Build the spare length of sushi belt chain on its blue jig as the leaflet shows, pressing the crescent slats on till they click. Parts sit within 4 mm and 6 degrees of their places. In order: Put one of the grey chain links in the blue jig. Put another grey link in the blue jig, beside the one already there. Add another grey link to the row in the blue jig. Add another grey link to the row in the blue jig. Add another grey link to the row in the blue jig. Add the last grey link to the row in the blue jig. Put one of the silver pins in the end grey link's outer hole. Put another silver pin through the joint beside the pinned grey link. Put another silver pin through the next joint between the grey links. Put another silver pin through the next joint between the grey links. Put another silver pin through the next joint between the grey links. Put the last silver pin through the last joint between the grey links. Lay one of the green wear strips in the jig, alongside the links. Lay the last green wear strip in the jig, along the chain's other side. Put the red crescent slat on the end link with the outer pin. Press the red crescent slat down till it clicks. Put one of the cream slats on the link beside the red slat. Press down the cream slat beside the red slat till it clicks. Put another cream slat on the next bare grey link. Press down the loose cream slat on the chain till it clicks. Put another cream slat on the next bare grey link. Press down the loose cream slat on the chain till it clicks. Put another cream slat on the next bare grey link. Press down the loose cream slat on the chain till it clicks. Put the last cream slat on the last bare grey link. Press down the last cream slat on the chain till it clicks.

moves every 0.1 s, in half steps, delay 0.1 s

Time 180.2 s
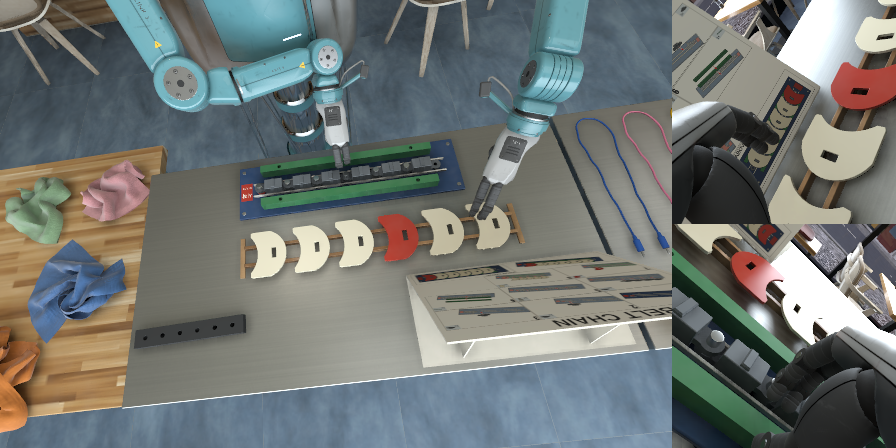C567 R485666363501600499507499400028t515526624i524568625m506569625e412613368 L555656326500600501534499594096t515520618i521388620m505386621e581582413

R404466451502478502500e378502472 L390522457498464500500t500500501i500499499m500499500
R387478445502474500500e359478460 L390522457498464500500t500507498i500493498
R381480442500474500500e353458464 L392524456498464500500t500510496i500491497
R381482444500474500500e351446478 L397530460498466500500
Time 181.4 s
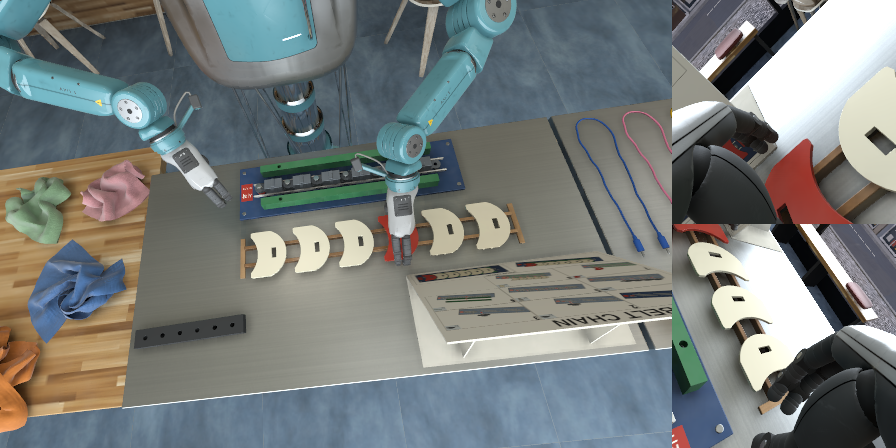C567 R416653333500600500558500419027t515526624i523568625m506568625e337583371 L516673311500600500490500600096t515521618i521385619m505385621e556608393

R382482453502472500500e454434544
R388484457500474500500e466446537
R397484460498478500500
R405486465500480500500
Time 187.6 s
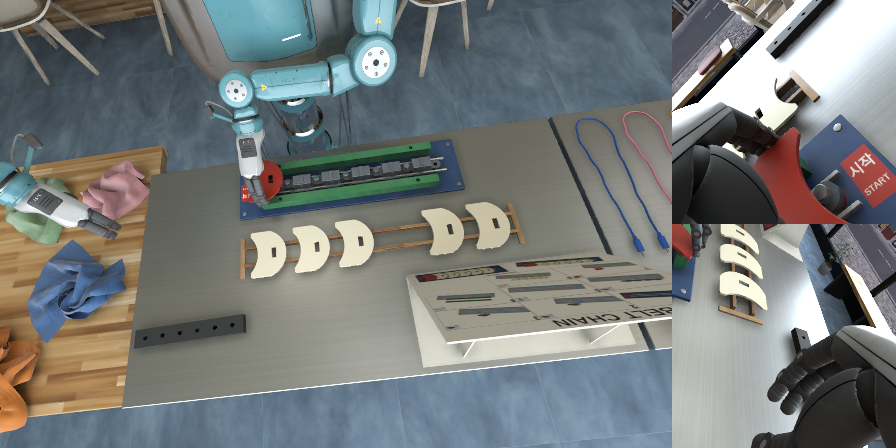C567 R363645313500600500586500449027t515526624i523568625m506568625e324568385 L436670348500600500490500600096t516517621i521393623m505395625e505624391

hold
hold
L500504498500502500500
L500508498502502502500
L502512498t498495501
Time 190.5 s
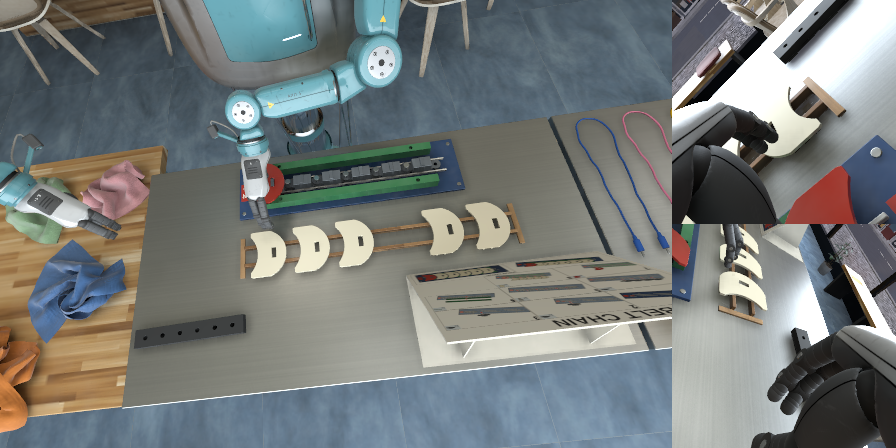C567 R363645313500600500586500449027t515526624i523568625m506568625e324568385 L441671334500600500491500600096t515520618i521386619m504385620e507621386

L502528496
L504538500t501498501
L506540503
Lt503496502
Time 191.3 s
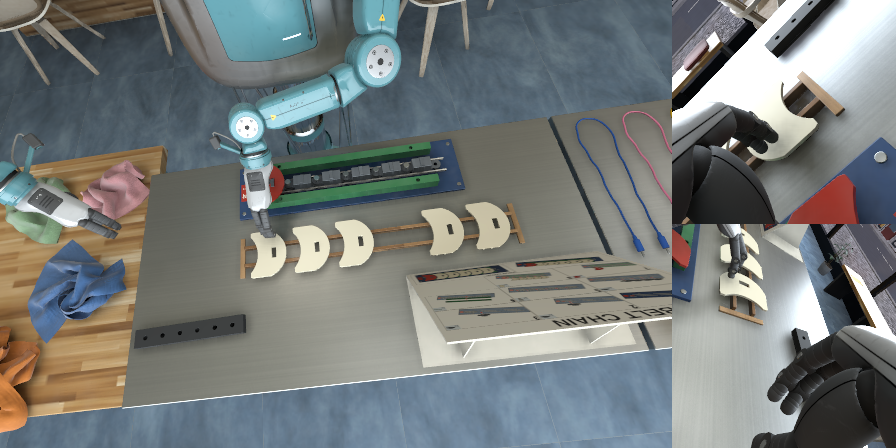C567 R363645313500600500586500449027t515526624i523568625m506568625e324568385 L441674331498600506492494600096t513524617i521386619m504385620e506620384

L508516503t505493502
L506498501t506493502
L504478496t505493502
L500460484
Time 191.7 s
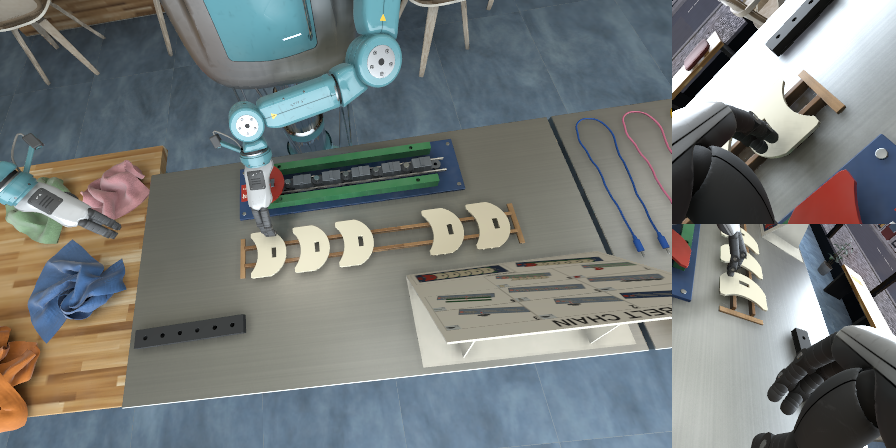C567 R363645313500600500586500449027t515526624i523568625m506568625e324568385 L441672331500600504492496600096t518519618i521386619m504385620e507620384

L495456451t500501500e491466463
L488466414t497504499e478438436
L486488392t496504499e463424428
L486514390e447426443
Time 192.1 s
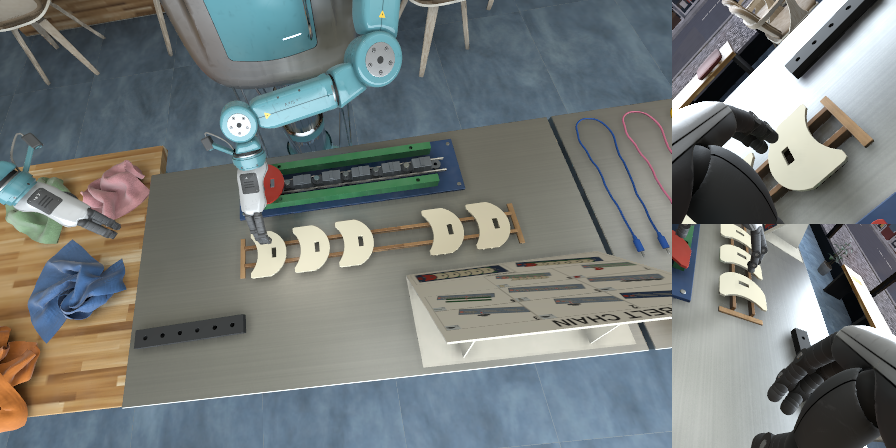C567 R363645313500600500586500449027t515526624i523568625m506568625e324568385 L440665319500600500491500600096t517519618i521386619m504385620e503609373

L491534421t498501500e445448471
L496544457e450480495
L498534484
hold
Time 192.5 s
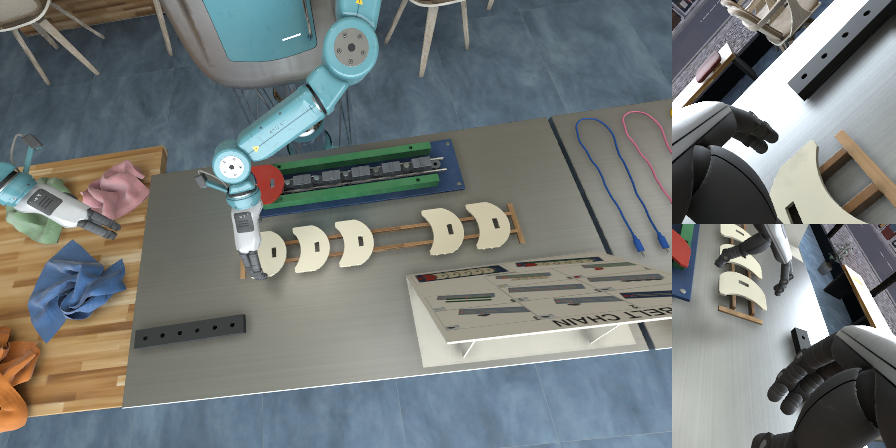C567 R363645313500600500586500449027t515526624i523568625m506568625e324567385 L439671305500600500491500600096t515520618i521386619m504385620e494603370

hold
L500502502500498500500
hold
hold
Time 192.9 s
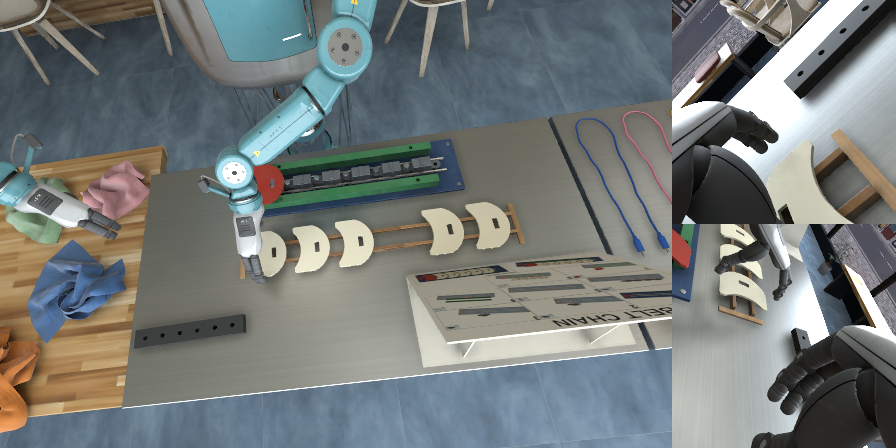C567 R363645313500600500586500449027t515526624i523568625m506568625e324568385 L438673304500600500491500600096t515520618i521386619m504385620e493603371

L502508500
L502516500
L500524500
L500528502
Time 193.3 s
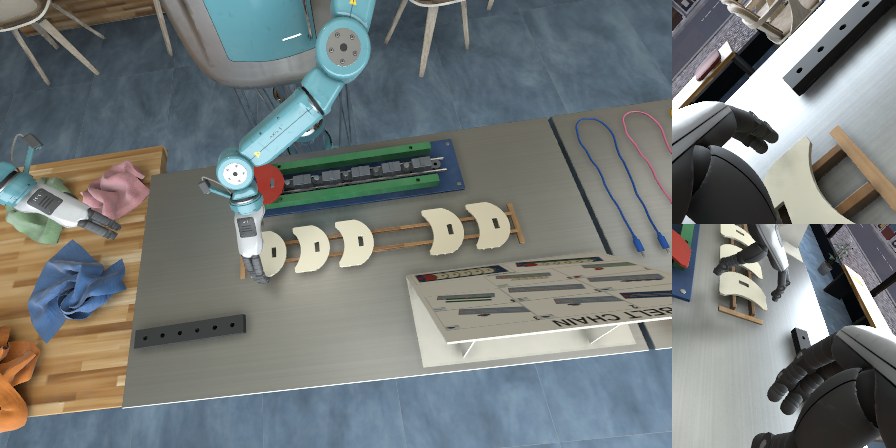C567 R363645313500600500586500449027t515526624i523568625m506568625e324568385 L439675304500600500490500600096t515520618i521386619m504385620e491603372

L500524502
L500518500
hold
hold
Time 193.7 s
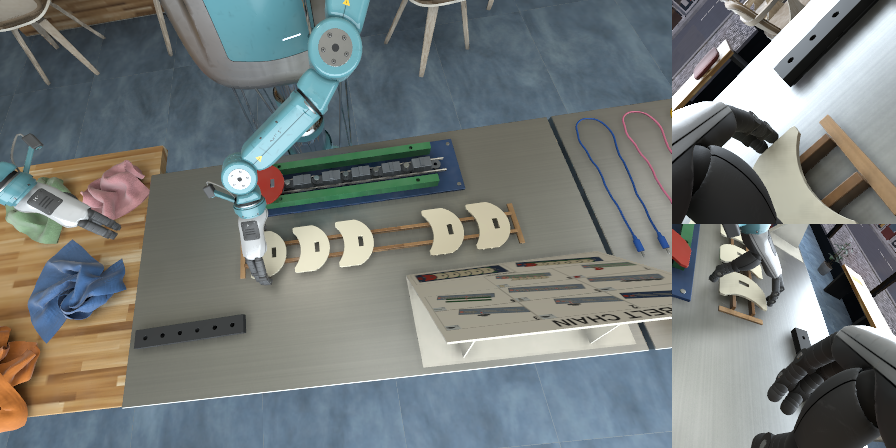C567 R363645313500600500586500449027t515526624i523568625m506568625e324568385 L439680304500600500490500600096t515520618i521386619m504385620e488604373

hold
hold
Lt500496502i500505503m500505503
hold
Lt500497502i500506503m500505503
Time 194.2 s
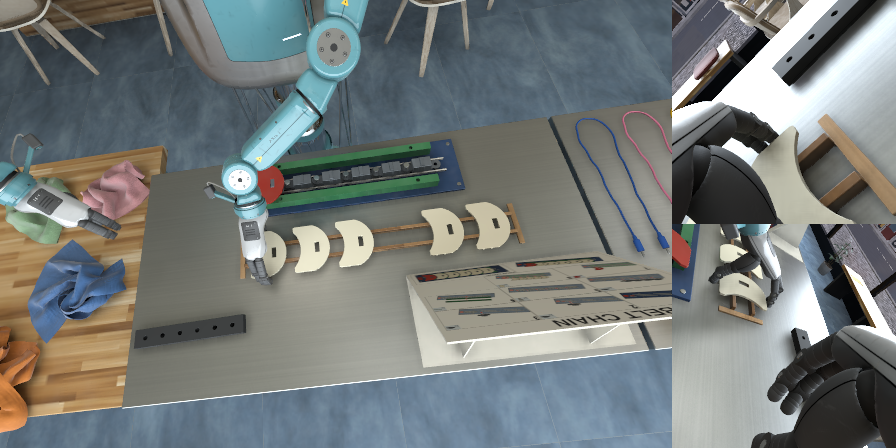C567 R363645313500600500586500449027t515526624i523568625m506568625e324568385 L438680304500600500490500600096t515519619i521388621m504388622e488604373

Lt500497502i500501500m500505503
Lt500497502m500505502
Lt500501499m500505501
L500502500t500498500i500501500m500501500
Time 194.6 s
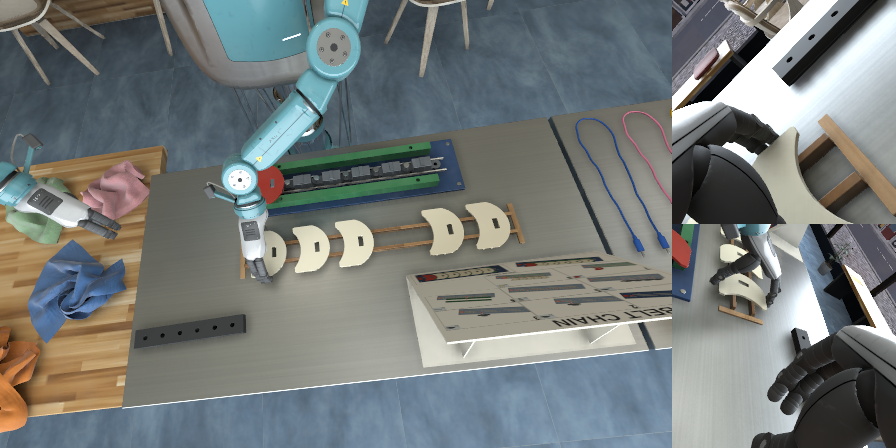C567 R363645313500600500586500449027t515526624i523568625m506568625e324568385 L438680304500600500490500600096t515517621i521390621m505393625e488604373

Lt500494501i500503501m500501500
Lt500489503i500505502m500502500
Lt500490503i500506502m500504501
Lt500492502
Lt500493502m500505501
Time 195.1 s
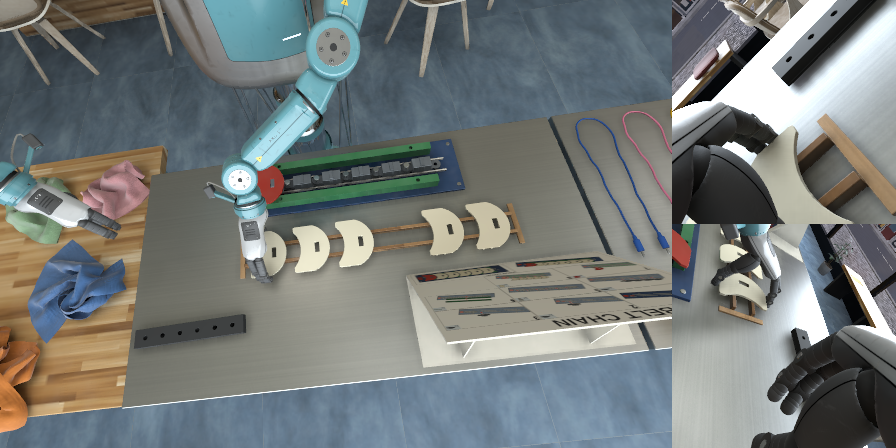C567 R363645313500600500586500449027t515526624i523568625m506568625e324568385 L438680304500600500490500600096t515514621i521390622m504392625e488604373

L502498500
L502492500
L500482500
L498466500
L503450510
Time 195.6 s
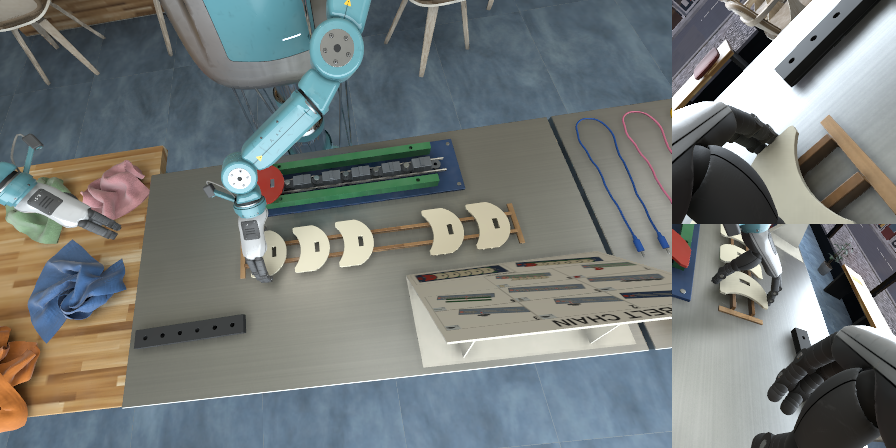C567 R363645313500600500586500449027t515526624i523568625m506568625e324568385 L439677304500600500490500600096t516514622i521390621m504392625e491604372

L510438525
L518444548500500500500e574504487
L525462571e575510497
L530482585e571520509
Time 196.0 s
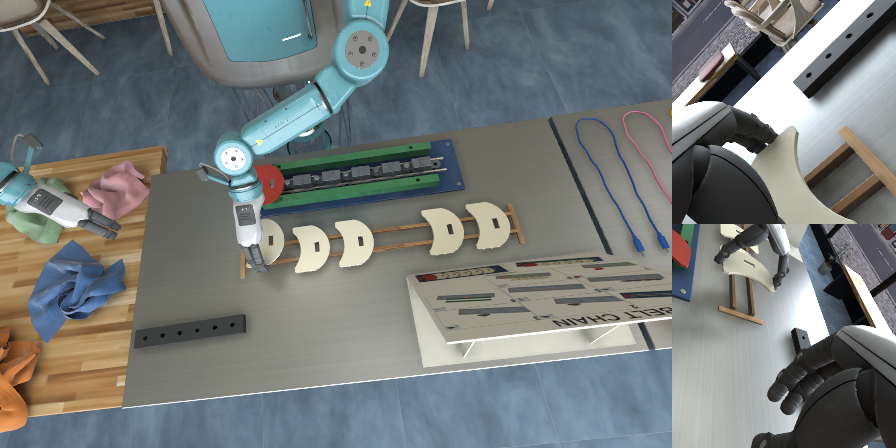C567 R363645313500600500586500449027t515526624i523568625m506568625e324568385 L441666311500600499490501600096t516514622i521390621m504392625e506605370

L533494592e565526518
L533502594t498494501i500507503m500506501e558526524
L533502594e552524525
L531506593e546524526
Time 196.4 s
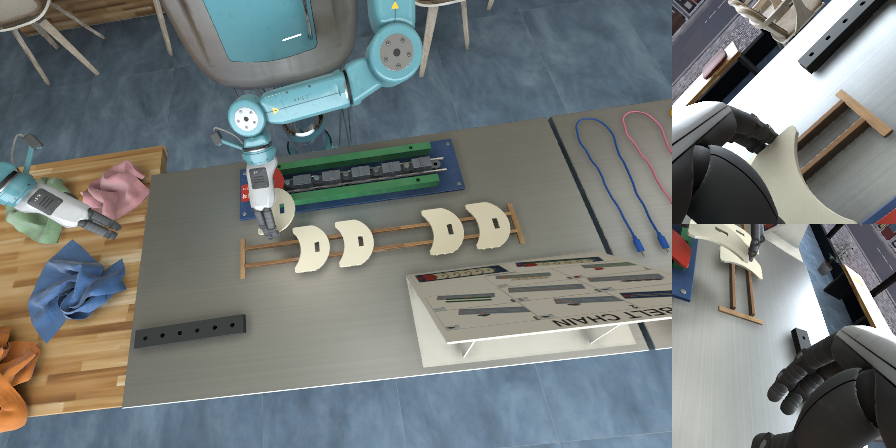C567 R363645313500600500586500449027t515526624i523568625m506568625e324568385 L448664330500600499490501600096t515514622i521390622m504392625e518610374

L532510591e539524530
L527520577e531522529
L519534556e520520526
L509534531
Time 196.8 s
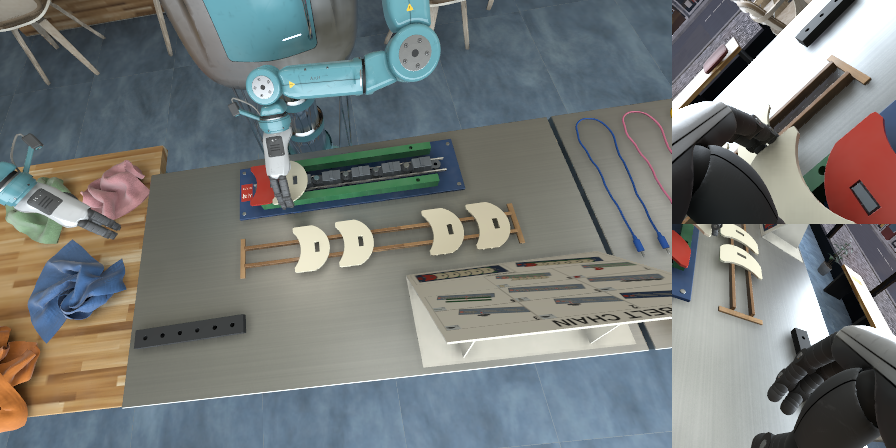C567 R363645313500600500586500449027t515526624i523568625m506568625e324568385 L454666346500600499490501600096t515514622i521390622m504392625e525614379

L503516512
hold
L500500500
hold
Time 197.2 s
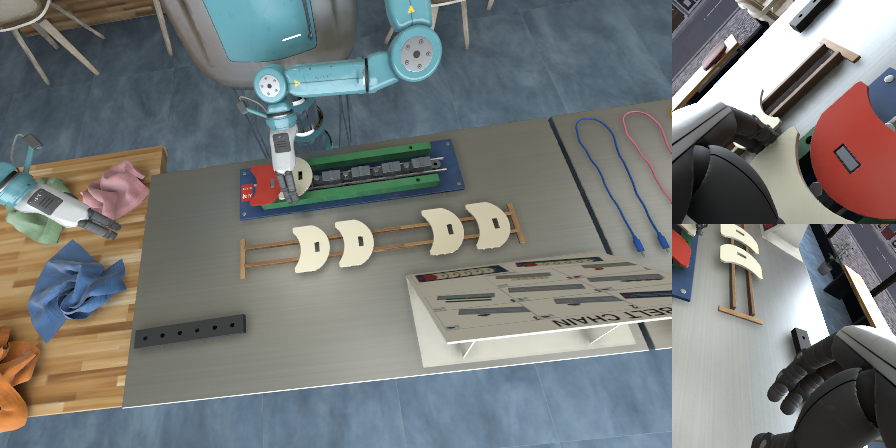C567 R363645313500600500586500449027t515526624i523568625m506568625e324568385 L455670350500600500490500600096t515514622i521390622m504392625e526616381

hold
L500506500499498506500
L502512500501498510500
L502514500501498508500
L502512500
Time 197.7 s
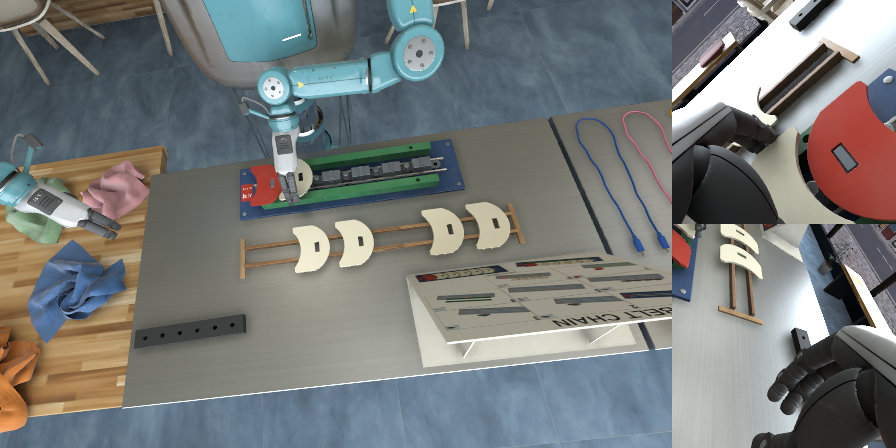C567 R363645313500600500586500449027t515526624i523568625m506568625e324568385 L455672350495600500489499599096t515514622i521390622m504392625e527617383

L500512500
L500512500
hold
hold
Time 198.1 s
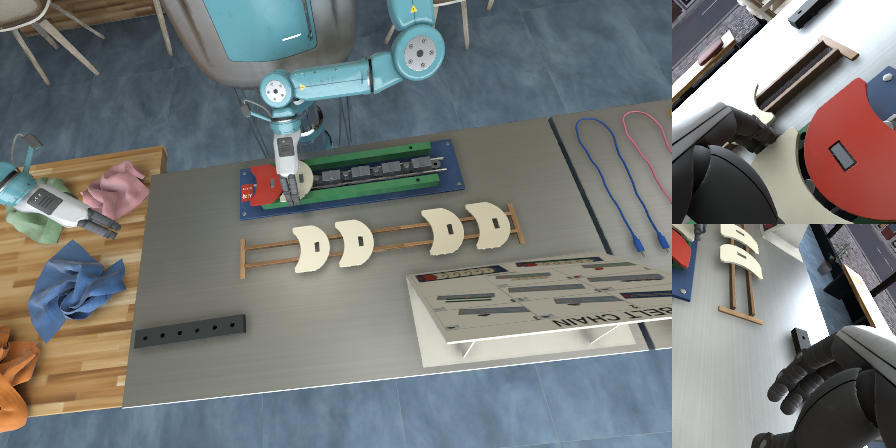C567 R363645313500600500586500449027t515526624i523568625m506568625e324568385 L455673350495600501489499599096t514514622i521390622m504392625e527617383

hold
Lt500497501i500504502m500503501
Lt501500500i500500501m500500501
Lt500501499i500499499m500499499
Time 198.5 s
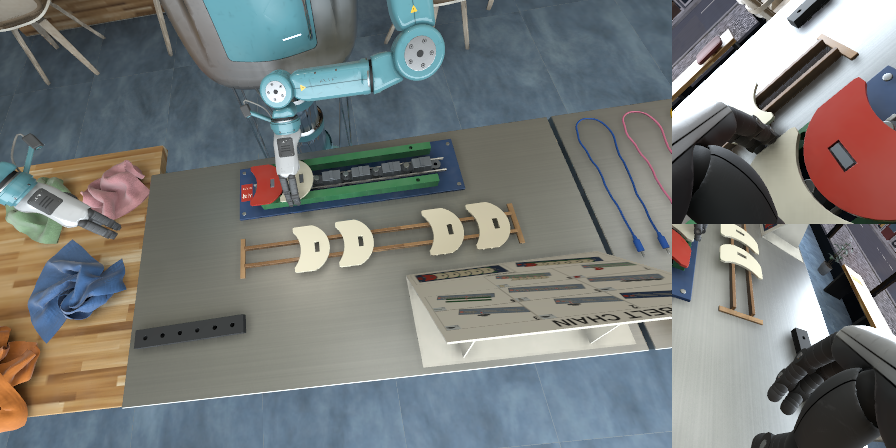C567 R363645313500600500586500449027t515526624i523568625m506568625e324568385 L455673350495600501489498599096t515515621i521389622m504391625e527617383

Lt500501499i500499499m500498499
Lt500502499i500498498m500498498
Lt500502499i500497498m500497498
Lt500503498i500497498m500497498
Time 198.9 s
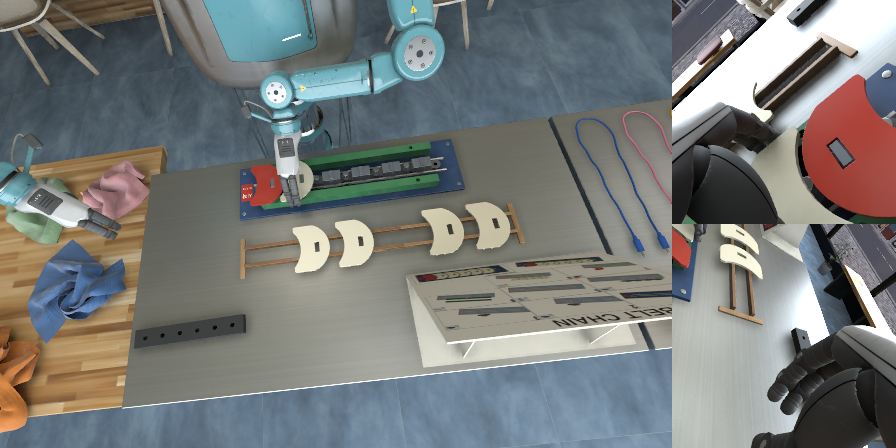C567 R363645313500600500586500449027t515526624i523568625m506568625e324568385 L455674350495600501489499599096t515517620i521388620m504389623e527617383

hold
Lm500497498
hold
L500490496
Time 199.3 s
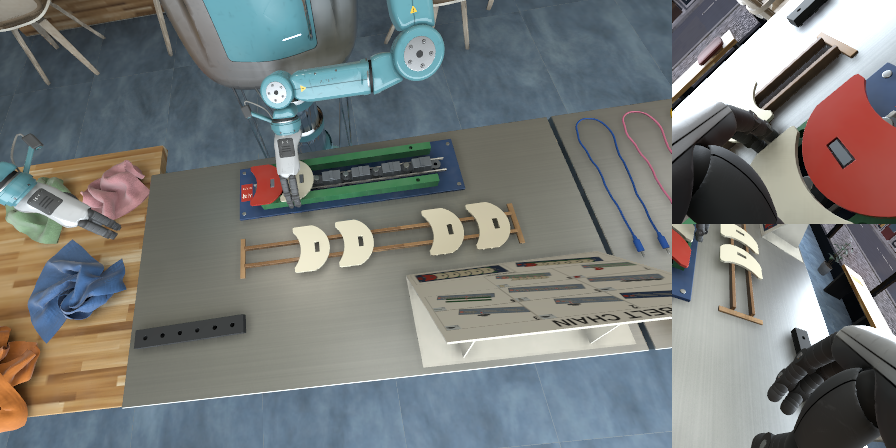C567 R363645313500600500586500449027t515526624i523568625m506568625e324568385 L455674350495600501489499599096t515520618i522385619m504385621e527617383

L503474486
L511472465498502496500t500501500
L520484436499502494500e505472472
L523502424499502494500i500501500e503472472
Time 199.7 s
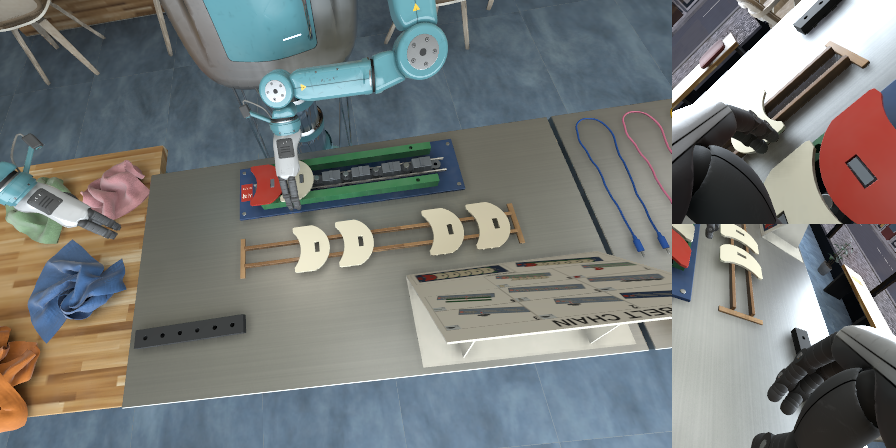C567 R363645313500600500586500449027t515526624i523568625m506568625e324568385 L457670343497600500490500599096t515521618i522385619m504385620e528614380

L518518435499502494500
L512526461
L505526484
L505532494t501497501
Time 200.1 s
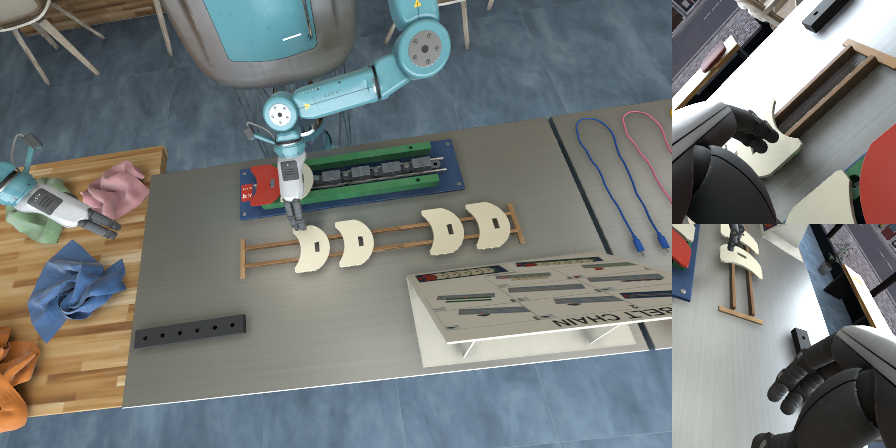C567 R363645313500600500586500449027t515526624i523568625m506568625e324568385 L459672334500600500491500600096t515524617i522386619m504385620e528612377

L506540497t501495501
L506542497t502494502
Lt504493502
hold
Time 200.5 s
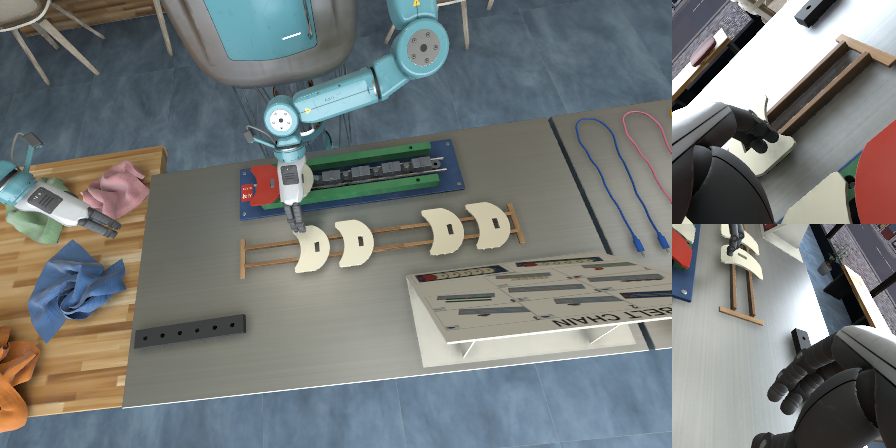C567 R363645313500600500586500449027t515526624i523568625m506568625e324568385 L459674334499600506492494600096t513525616i522386619m504385620e527611377

Lt504492503
Lt504491503
L510532499t505490503
L510518497t505489503
L510500497t506489503
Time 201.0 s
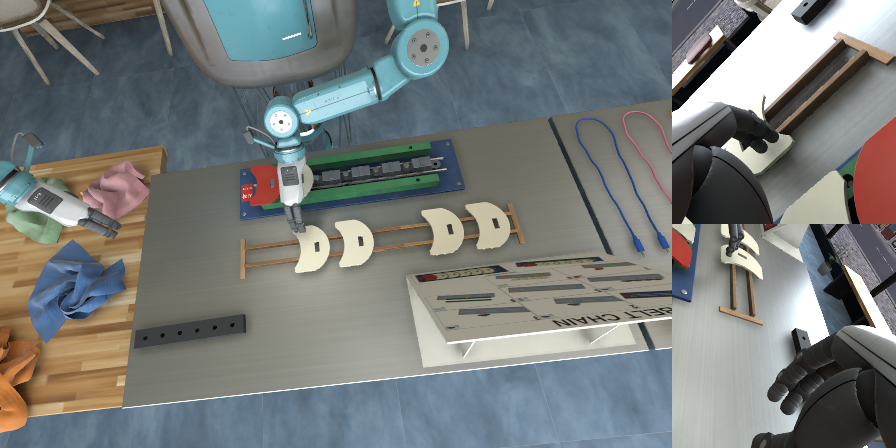C567 R363645313500600500586500449027t515526624i523568625m506568625e324568385 L459674334499600507492493599096t513524616i522386619m504385620e527611377

L509480491
L506462478t505490502e507486489
L507456450492498499500t502499501e502472476
L514462415t498505499e495466469
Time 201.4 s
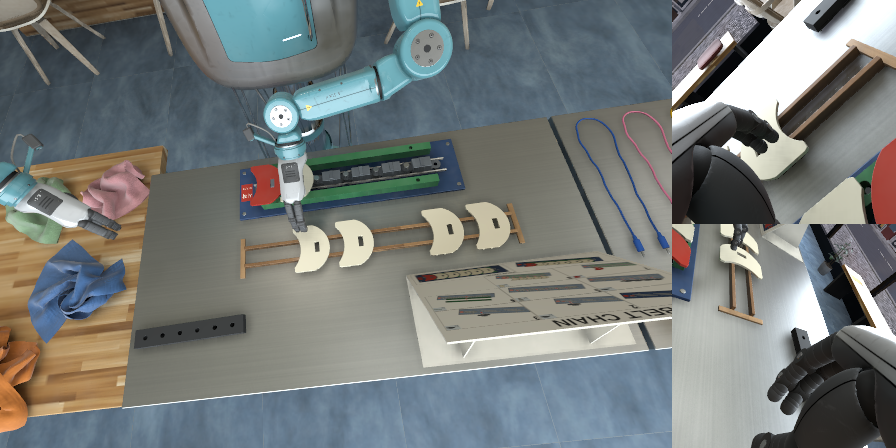C567 R363645313500600500586500449027t515526624i523568625m506568625e324568385 L460668331500600501491499600096t520513619i522386619m504385620e528609375

L516486393t496507499e485470472
L516514393t496505499e474480479
L511538423e469494489
L506548458
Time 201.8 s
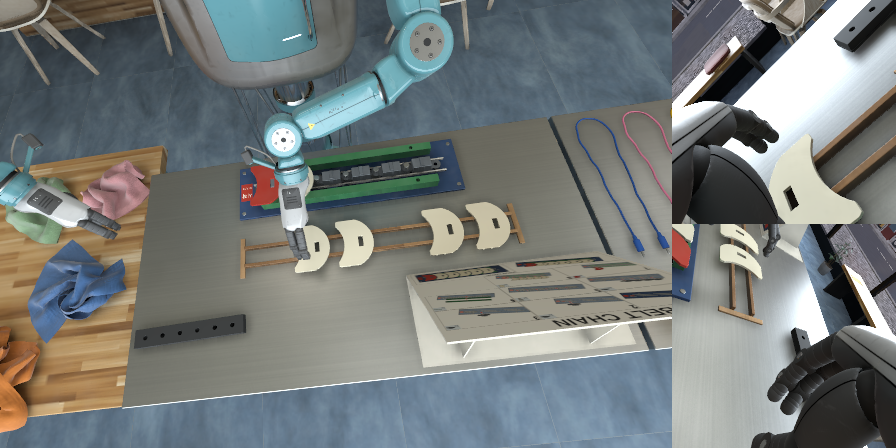C567 R363645313500600500586500449027t515526624i523568625m506568625e324568385 L464668310500600500490500600096t516520618i522386619m504385620e523604370

L503534486
L502514498
L500504500
hold
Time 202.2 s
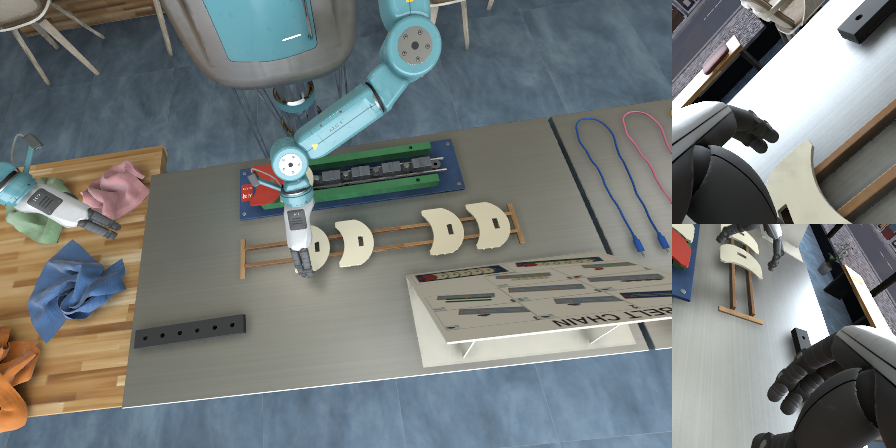C567 R363645313500600500586500449027t515526624i523568625m506568625e324568385 L464673306500600500490500600096t515520618i522386619m504385620e521605370

hold
L500508502
L502516502502502500500
L502524502
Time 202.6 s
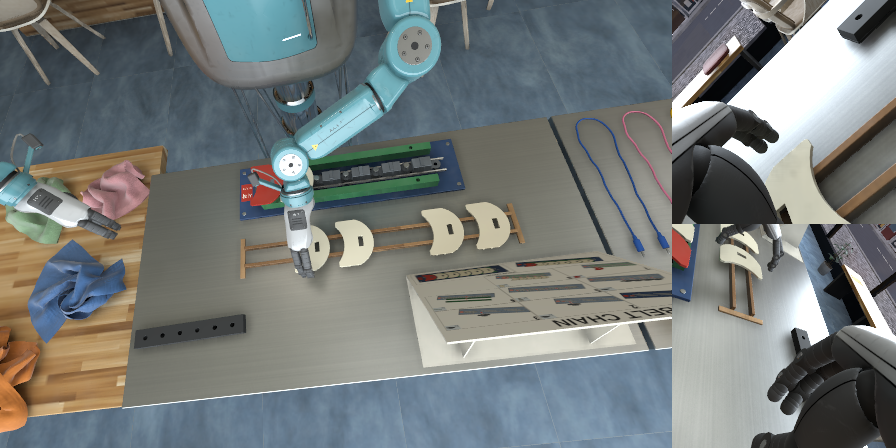C567 R363645313500600500586500449027t515526624i523568625m506568625e324568385 L464674307500600500490500600096t515520618i522386619m504385620e521606371

L500526500500500500500
L500524500
L500518500
hold
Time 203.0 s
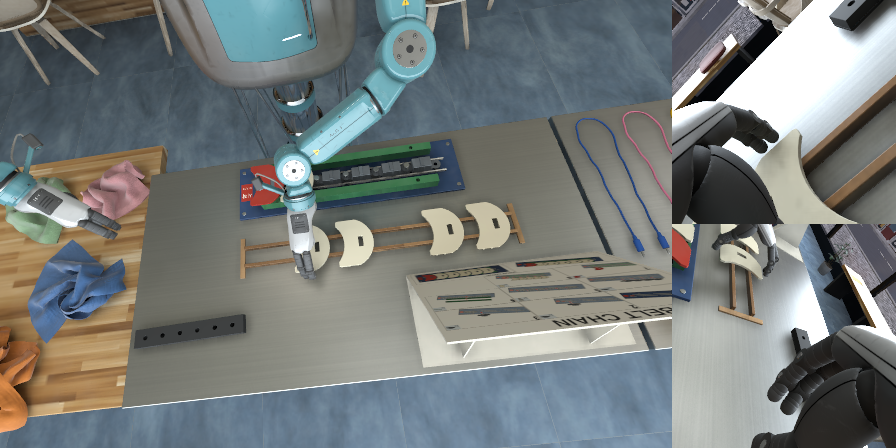C567 R363645313500600500586500449027t515526624i523568625m506568625e324568385 L464679307500600500491500600096t515520618i522386619m504385620e519608372

hold
hold
Lt500495503i500503502m500505503
hold
Lt500495503i500503502m500505503
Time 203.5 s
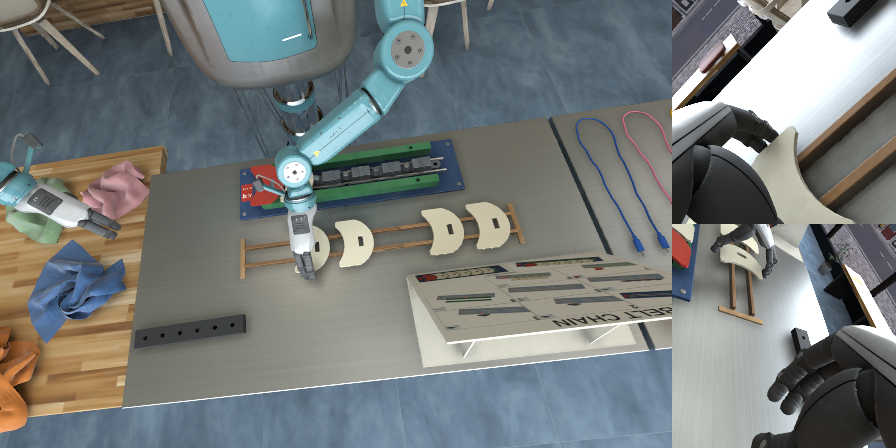C567 R363645313500600500586500449027t515526624i523568625m506568625e324568385 L464680307500600500491500600096t515518620i521387620m504387622e519608372

Lt500496502i500503502m500505502
Lt500501499i500503502m500505502
Li500499499m500501500
L500502500t500493502i500502500
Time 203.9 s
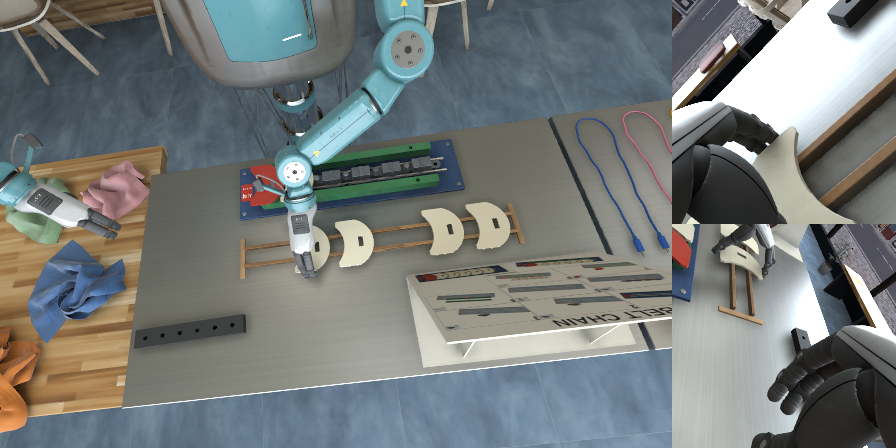C567 R363645313500600500586500449027t515526624i523568625m506568625e324568385 L464680307500600500491500600096t515517621i521390622m504392624e519608372

Lt500488504i500503501m500501500
Lt500486504i499506502m500503500
Lm500504501
Lt500490503
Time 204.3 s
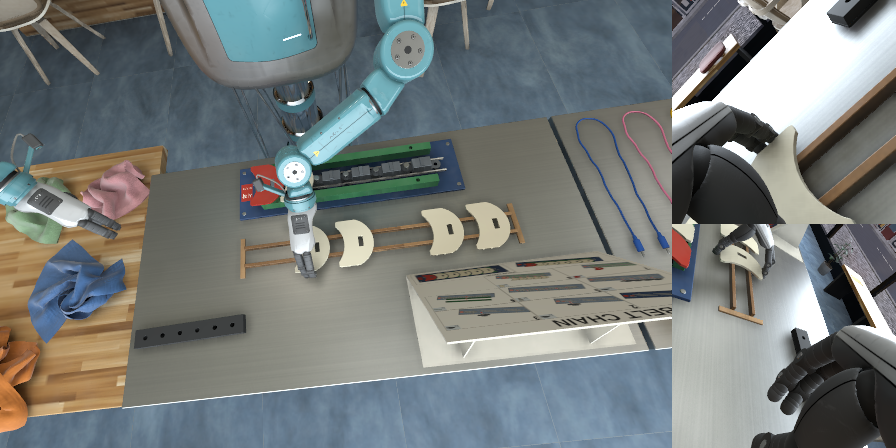C567 R363645313500600500586500449027t515526624i523568625m506568625e324568385 L464680307500600500491500600096t515514622i521390621m504391624e519608372

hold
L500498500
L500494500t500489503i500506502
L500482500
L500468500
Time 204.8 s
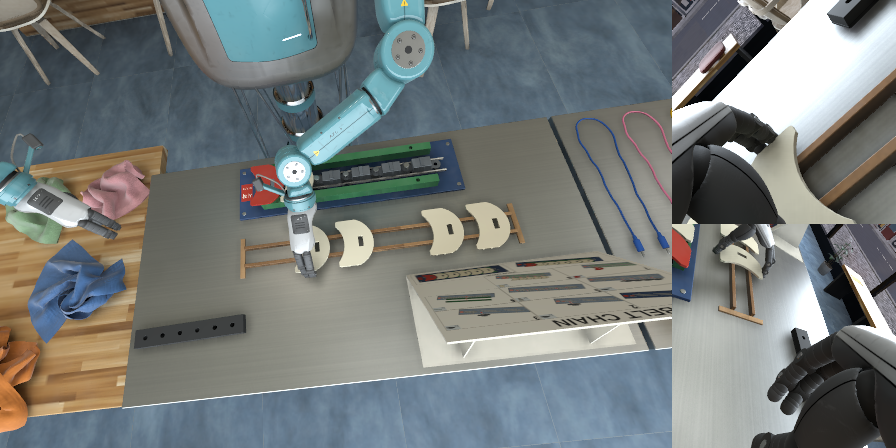C567 R363645313500600500586500449027t515526624i523568625m506568625e324568385 L464679307500600500491500600096t515514622i521390621m504391624e520607372

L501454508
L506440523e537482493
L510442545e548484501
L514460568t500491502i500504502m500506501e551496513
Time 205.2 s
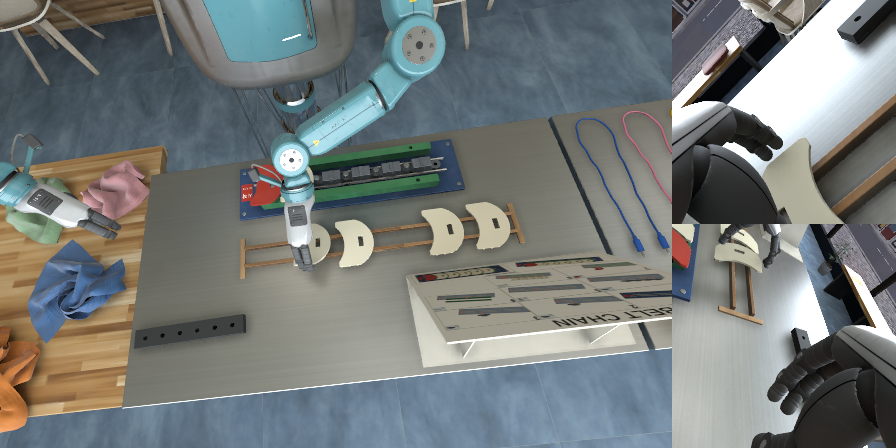C567 R363645313500600500586500449027t515526624i523568625m506568625e324568385 L465668310500600500491500600095t515505624i521395623m504395625e527604371

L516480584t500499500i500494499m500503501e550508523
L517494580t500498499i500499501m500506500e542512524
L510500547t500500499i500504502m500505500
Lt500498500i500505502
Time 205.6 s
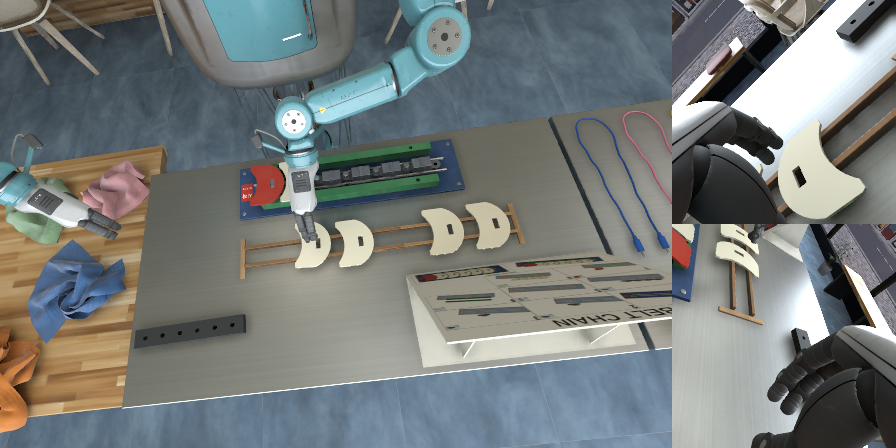C567 R363645313500600500586500449027t515526624i523568625m506568625e324568385 L468664325500600500491500600089t515501625i521393624m504400625e535606375

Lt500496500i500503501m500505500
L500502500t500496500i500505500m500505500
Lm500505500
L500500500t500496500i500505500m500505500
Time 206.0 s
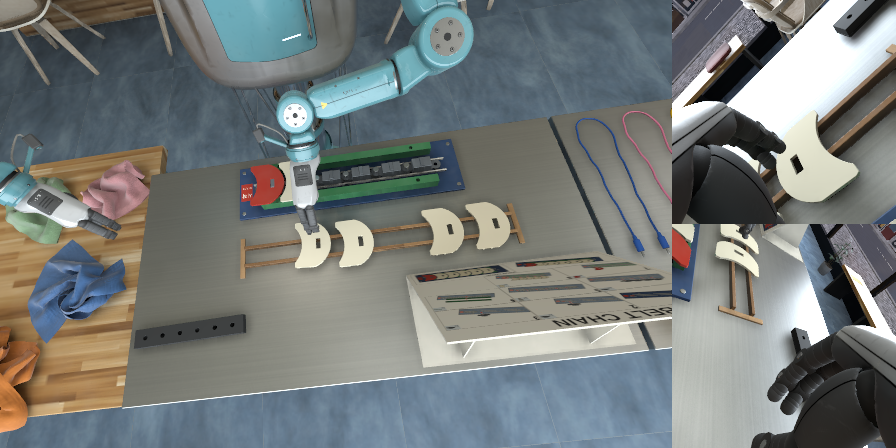C567 R363645313500600500586500449027t515526624i523568625m506568625e324568385 L468664326500600500491500600078t515497625i521401626m504407625e535606375

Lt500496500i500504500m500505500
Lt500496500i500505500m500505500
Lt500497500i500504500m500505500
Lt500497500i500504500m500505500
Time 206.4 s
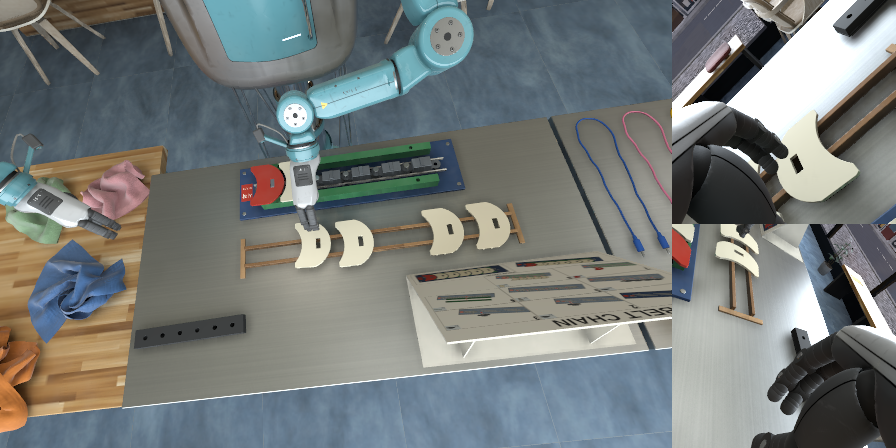C567 R363645313500600500586500449027t515526624i523568625m506568625e324568385 L468664326500600500491500600068t515493625i521407625m505413625e535606375

Lt500497500i500505500m500505500
Lt500504500i500503500m500497500
L500486500t500510500i500495500m500489500
L500468500t500515500i500488500m500483500
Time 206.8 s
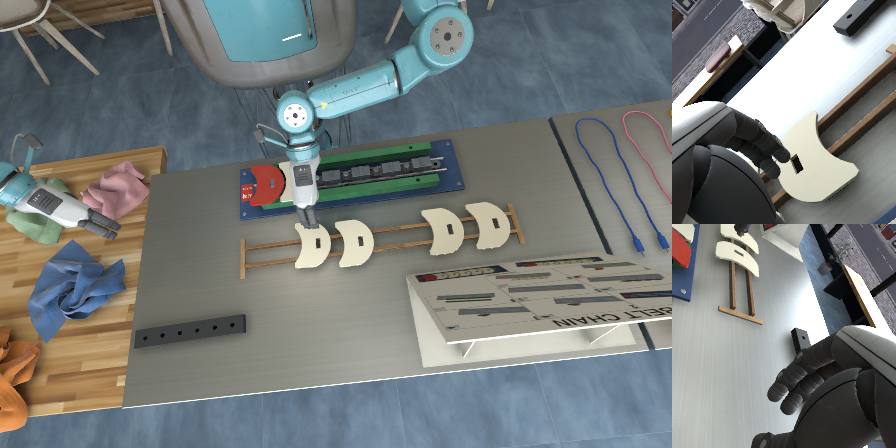C567 R363645313500600500586500449027t515526624i523568625m506568625e324568385 L468664326500600500491500600065t515493625i521411625m505415625e535606375

L496476478500502500500t500517499i500488500m500482500
L491502449500504500500t500517496i500484496m500482497
L487528430500506500500t500516494i500486494m500485495
L485546426500506500500t500511495i500490495
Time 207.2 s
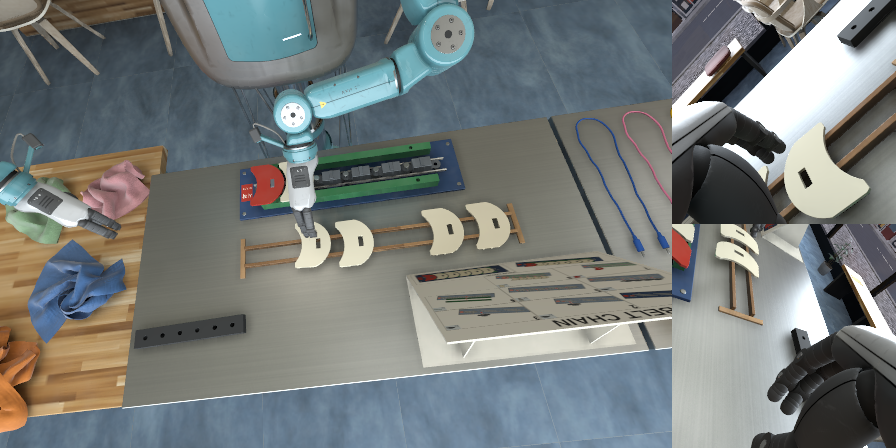C567 R363645313500600500586500449027t515526624i523568625m506568625e324568385 L467662319500600500493500600096t515514622i521393624m504392624e531604372

L489554445500506500500t500505497i501494496e459502490
L495552469i501495497e470506497
L499536486t502500499i500496497
L500518496t501500500i500496497
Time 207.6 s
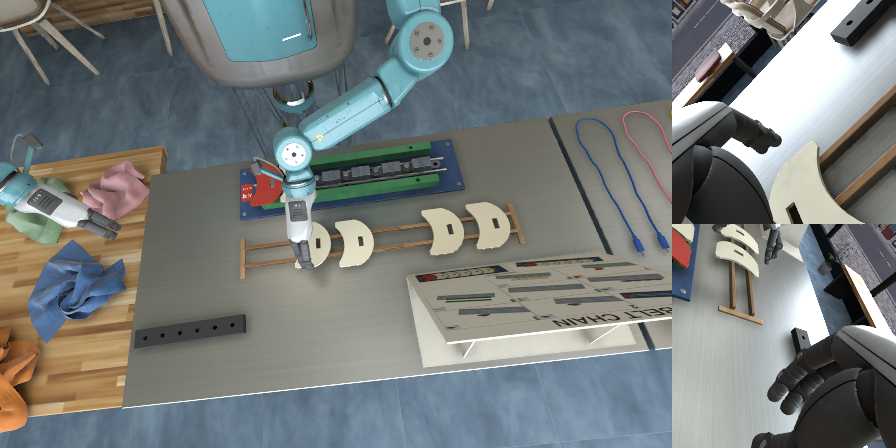C567 R363645313500600500586500449027t515526624i523568625m506568625e324568385 L465672309500600501496499600096t515521619i521390622m504385621e524605371

Lt499500500i500496497
L498500502t499500500i500496497
Li500496497
Li500496497
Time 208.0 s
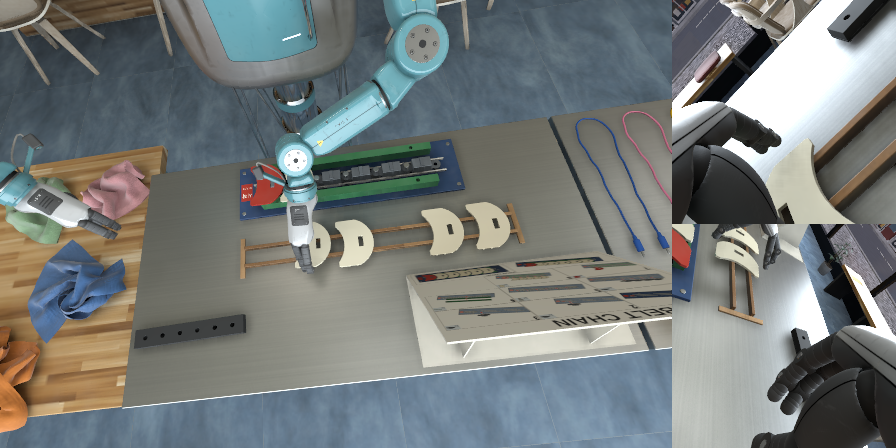C567 R363645313500600500586500449027t515526624i523568625m506568625e324568385 L465673309500600500496500600096t515521619i521390622m504385621e524605371

Li501496497
L500506500i501496497
L500514500498500502500i500496497
L500522500i500496497
L502526500i500496497
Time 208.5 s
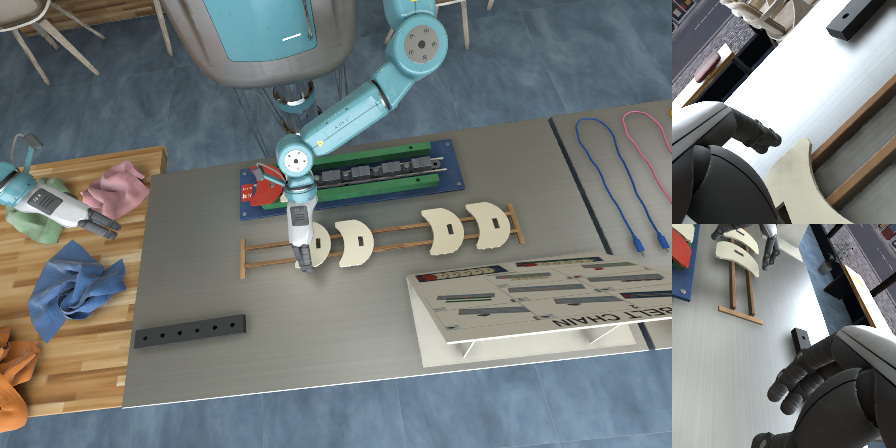C567 R363645313500600500586500449027t515526624i523568625m506568625e324568385 L465674309500600500496500600096t515520618i521389622m504385621e524606372

L500524500i500496497
L500518500i500496497
L500512500i500496497
Li501496496
